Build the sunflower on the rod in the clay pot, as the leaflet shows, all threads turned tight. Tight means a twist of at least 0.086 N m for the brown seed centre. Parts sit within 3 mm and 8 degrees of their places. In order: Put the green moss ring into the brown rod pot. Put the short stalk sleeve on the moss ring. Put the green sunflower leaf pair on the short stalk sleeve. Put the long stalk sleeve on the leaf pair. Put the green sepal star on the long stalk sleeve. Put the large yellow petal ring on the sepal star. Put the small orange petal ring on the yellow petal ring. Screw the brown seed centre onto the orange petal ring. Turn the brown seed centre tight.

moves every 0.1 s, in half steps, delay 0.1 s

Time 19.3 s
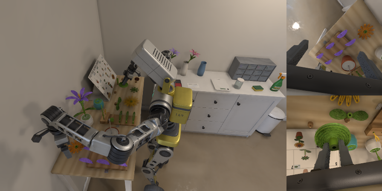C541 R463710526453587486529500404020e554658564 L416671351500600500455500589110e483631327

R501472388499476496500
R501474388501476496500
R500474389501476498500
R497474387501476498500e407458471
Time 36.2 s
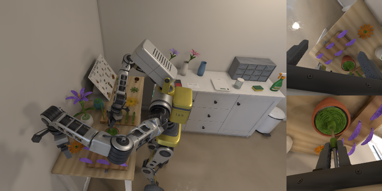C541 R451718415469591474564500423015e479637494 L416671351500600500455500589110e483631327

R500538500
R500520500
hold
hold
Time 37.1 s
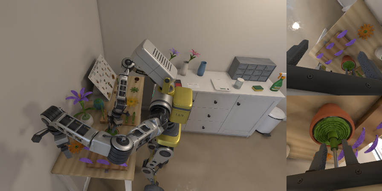C541 R452727415469591473564500423034e477642492 L416671351500600500455500589110e483631327

R503492503
R508476506
R513460511e511464512
R520446516e515456519
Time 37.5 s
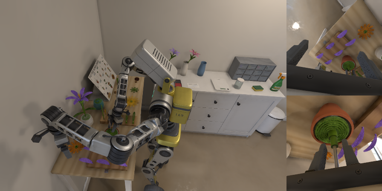C541 R453723416469591473564500423034e478641493 L416671351500600500455500589110e483631327

R518450516500496500500
R510470516502490500500
R503490528502482500500
R498502552502472500500
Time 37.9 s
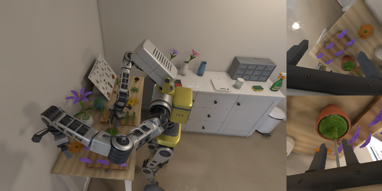C541 R456715419470591473567500426034e480634498 L416671351500600500455500589110e483631327

R494508578500466498500
R492512595500468498500
R492516601500472500500
R492518601502474500500
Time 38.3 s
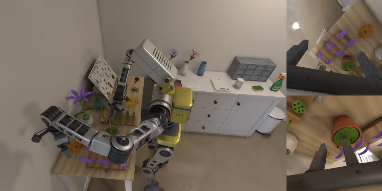C541 R454717437477591467582500443034e484636516 L416671352500600500455500589110e483631327

R492520601502476500500
R492522603502478500500e549524581
R494524602500478500500e551526572
R494524600500480500500
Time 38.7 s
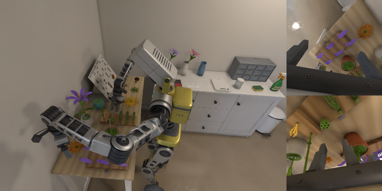C541 R453721459483592464591500458034e493642535 L416671351500600500455500589110e483631327

R494526602502480500500
R494528600502480501500
R496530600500478502500
R498534599500478500500
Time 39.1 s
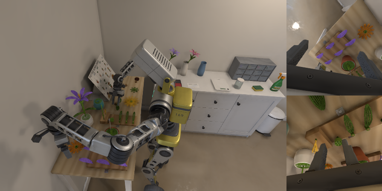C541 R452727480489592462596500472034e504650548 L416671351500600500455500589110e483631327

R498536599500476500500
R497536597500476500500
R497536596500476500500
R498536591500476500500e514520505
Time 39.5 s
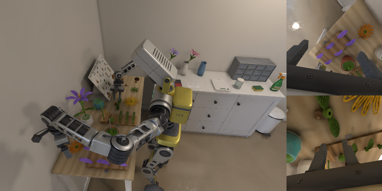C541 R451734502496591460599500488034e513657554 L416671351500600500455500589110e483631327

R498532577500480502500
R497524556500484502500
R498514533500490500500
hold
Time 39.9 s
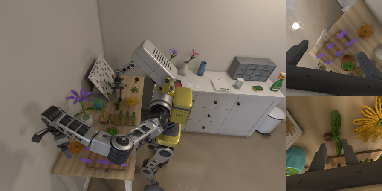C541 R451740516501591459600500502034e515661556 L416671351500600500455500589110e483631327

hold
R500500500
hold
R500500500500500500466
hold
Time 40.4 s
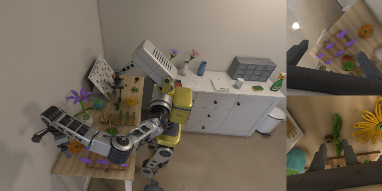C541 R451741517501591459600500503034e515662556 L416671351500600500455500589110e483631327

hold
hold
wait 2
R502508501
R505522503
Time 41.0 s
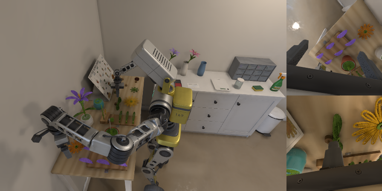C541 R451741517501591459600500503000e515662556 L416671351500600500455500589110e483631327

R505530505
R501528504
R497522503
R490514500
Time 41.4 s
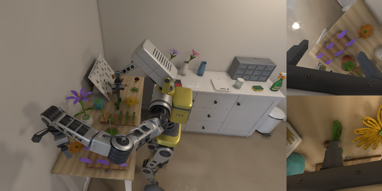C541 R452746518501591459600500503000e514664555 L416671351500600500455500589110e483631327

R488510501
R488510501
R488512501
R488512501
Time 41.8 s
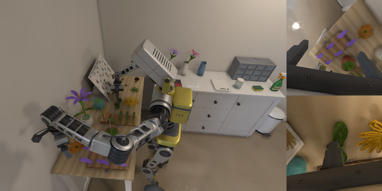C541 R449749518501591459600500503000e512666554 L416671351500600500455500589110e483631327

R488508501
R490502500
R496492499
R505480497
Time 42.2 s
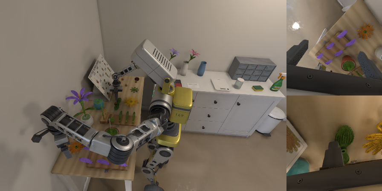C541 R447750518501591459600500503000e510668552 L416671351500600500455500589110e483631327

R515472492
R522474490
R518480491
R509490496
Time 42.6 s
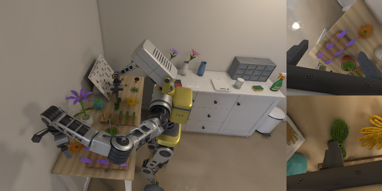C541 R450745517501591459600500503000e513665554 L416671351500600500455500589110e483631327

hold
hold
R500500500500500500540
R500500500500500500540
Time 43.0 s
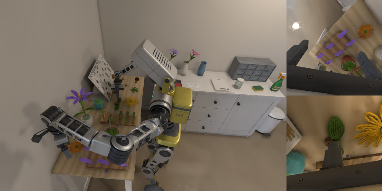C541 R451744516501591459600500502000e514664555 L416671351500600500455500589110e483631327

R500500500500500500535
hold
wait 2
R500502500500502500500
R505510505500510500500
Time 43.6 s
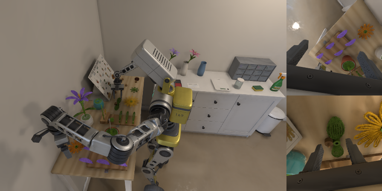C541 R451744516501591459600500503051e514664555 L416671351500600500455500589110e483631327

R510518508500520500500
R510526508500520500500e514498507
R507534504500514500500
R503534503500508500500
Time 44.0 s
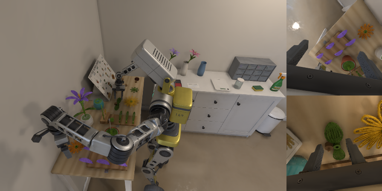C541 R452748517497591459600500492051e516664556 L416671351500600500455500589110e483631327

R500532502
R500518500
R500506500
hold
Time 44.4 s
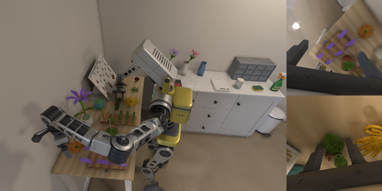C541 R453754518495591459599500488051e515667556 L416671351500600500455500589110e483631327

hold
R500500500500500500497
hold
hold
R500500500500500500497
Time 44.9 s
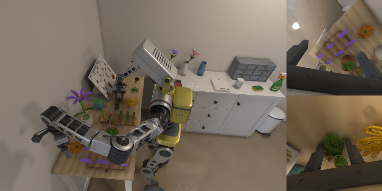C541 R453754518495591459599500488048e515667556 L416671351500600500455500589110e483631327

hold
R500500500500500500497
hold
R500500500500500500497
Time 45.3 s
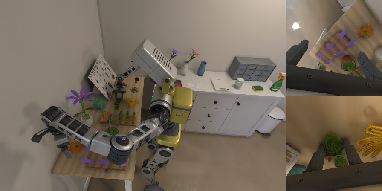C541 R453754518495591459599500488042e515667556 L416671351500600500455500589110e483631327

hold
hold
R500500500500500500497
hold
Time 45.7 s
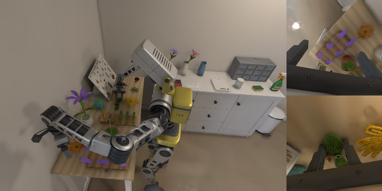C541 R453754518495591459599500488038e515667556 L416671351500600500455500589110e483631327

hold
R500500500500500500497
hold
R499496506500496500500
R497494513500488500500
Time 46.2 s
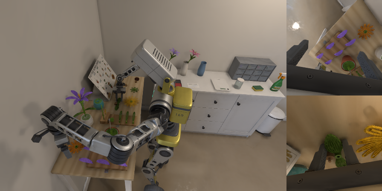C541 R453754518495591459599500488035e515667556 L416671351500600500455500589110e483631327

R495496522500480500497
R495500528500476500496
R494500534500472500500
R494500534500472500500
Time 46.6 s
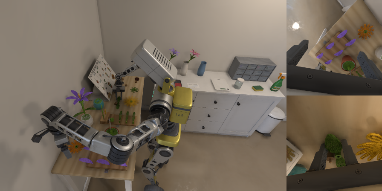C541 R452753522500591459600500501032e514668555 L416671351500600500455500589110e483631327

R496502526500478500500
R496504517500486500500
R498504509
R500502502502498500500
